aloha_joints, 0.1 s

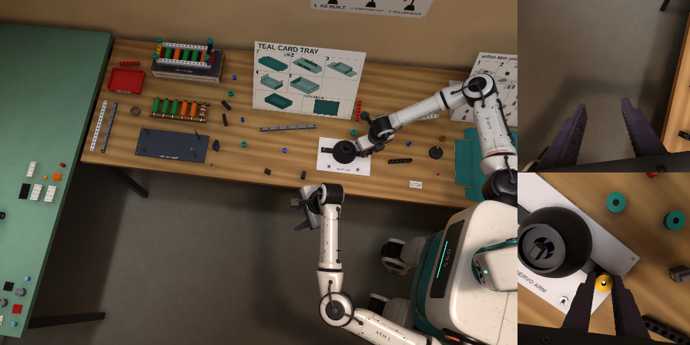R joints 80 70 -116 101 -102 57 -100, 382 -403 32, 0 0 -100, -71 -70 0, 23. L joints 79 -1 -78 72 56 -103 -75, 542 -4 225, 27 21 -94, 62 -78 0, 50. Torso joints 385. Base. Camera 512 253 1524, 15 -27 -95, -92 -38 -4
[1.374, -0.016, -1.362, 1.248, 0.978, -1.802, -1.308, 0.39, 1.397, 1.227, -2.020, 1.760, -1.774, 0.989, -1.741, 0.18, 0.385, 0.000, 0.000, 0.000]

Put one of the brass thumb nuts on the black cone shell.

[1.374, -0.016, -1.362, 1.247, 0.978, -1.802, -1.309, 0.39, 1.382, 1.228, -2.003, 1.759, -1.777, 0.993, -1.542, 0.11, 0.385, 0.000, 0.000, 0.000]
